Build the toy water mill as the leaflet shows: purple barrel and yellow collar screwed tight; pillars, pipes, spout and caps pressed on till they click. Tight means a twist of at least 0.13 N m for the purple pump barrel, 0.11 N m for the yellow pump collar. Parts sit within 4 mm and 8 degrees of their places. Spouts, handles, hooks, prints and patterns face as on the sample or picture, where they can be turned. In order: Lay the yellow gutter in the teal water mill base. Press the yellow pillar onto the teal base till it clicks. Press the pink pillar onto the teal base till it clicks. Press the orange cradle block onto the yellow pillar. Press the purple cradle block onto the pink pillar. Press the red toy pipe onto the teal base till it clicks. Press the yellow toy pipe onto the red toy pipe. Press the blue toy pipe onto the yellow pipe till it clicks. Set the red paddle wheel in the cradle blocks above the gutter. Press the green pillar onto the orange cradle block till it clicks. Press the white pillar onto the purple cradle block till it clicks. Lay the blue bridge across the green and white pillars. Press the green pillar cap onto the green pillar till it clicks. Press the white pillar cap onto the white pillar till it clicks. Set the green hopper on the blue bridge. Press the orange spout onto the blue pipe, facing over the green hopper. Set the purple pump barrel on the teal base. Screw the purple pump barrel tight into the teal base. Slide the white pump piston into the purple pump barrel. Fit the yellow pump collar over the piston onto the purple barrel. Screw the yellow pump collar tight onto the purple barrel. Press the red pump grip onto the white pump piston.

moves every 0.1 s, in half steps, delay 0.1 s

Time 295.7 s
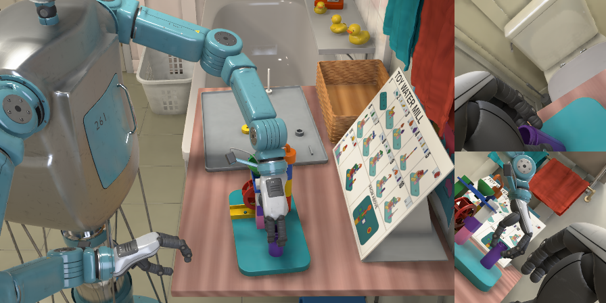C536 R472708437564574519571433521036t515521625i521572625m505573626e406644368 L523713461500600500481500598024t517473624i522439624m503430626e497645550

L511498501500458500500i499487501
L513496499500458500500t499504501i499487501m501498500e503488497
L506498497500476500500t499502501i499495501
L501500499500492500500i500500501
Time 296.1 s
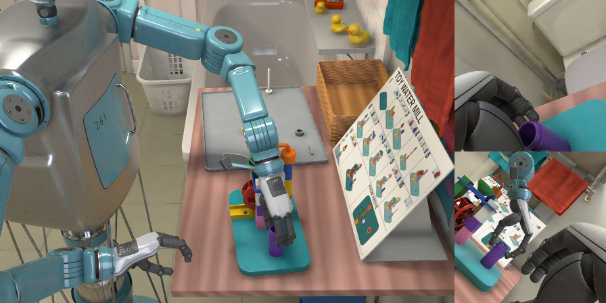C536 R472708437564574519571433521036t515521625i521572625m505573626e406644368 L525712462500600500457500590040t516480624i521426625m504425625e497643551

Li500502500
hold
Lt500496500i500503500m500503500
Lt500494500i500505500m500506500
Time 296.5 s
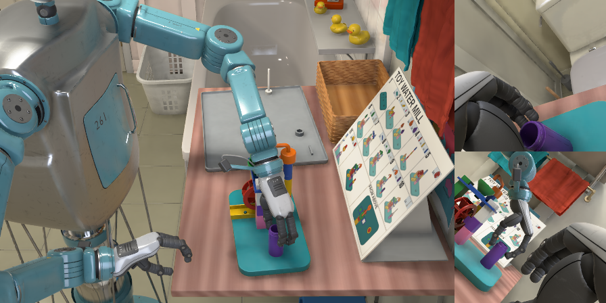C536 R472708437564574519571433521036t515521625i521572625m505573626e406644368 L525712461500600500454500589039t515480625i521426625m504426626e497643550

Lt500494500
L500500500500502500500t500499500i500505500m500506500
Li500505500m500506500
L500500500500502500500i500505500m500506500
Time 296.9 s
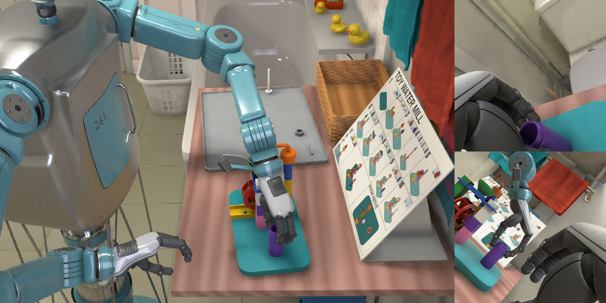C536 R472708437564574519571433521036t515521625i521572625m505573626e406644368 L525712462500600500455500589031t515477625i521431625m504432626e497643550

L500500500500504500500t500497499i500501499m500501499
L499502501500512500500t501490498i500504499m500502499
L500504503500522500500t501483496i500508498m500504498
L500506503500530500500t501480495i500512497m500507498
